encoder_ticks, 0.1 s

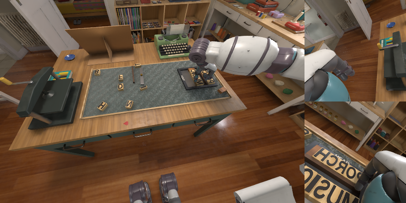R joints 104 66 -87 112 55 -109 138, 636 -456 65, 0 0 -100, -6 -100 0, 33, tips 21 21 153, 21 95 155, 9 54 92. L joints 146 115 -74 137 82 -99 44, 370 563 395, 0 0 -100, -88 -48 0, 119, tips 22 14 152, 30 -130 154, 6 -130 154. Torso joints 386. Base. Camera 220 -16 562, 53 -12 -84, -23 -97 0
3228,2800,1060,3327,2671,803,3622,33,21,21,153,21,95,155,9,54,92,3708,3360,1201,3605,2984,922,2549,119,22,14,152,30,-130,154,6,-130,154,386,0,0,2048

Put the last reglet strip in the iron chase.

3235,2778,1063,3323,2680,786,3633,30,21,24,153,21,91,155,9,54,93,3708,3360,1199,3604,2984,923,2548,119,22,14,152,30,-130,154,6,-130,154,386,0,0,2048
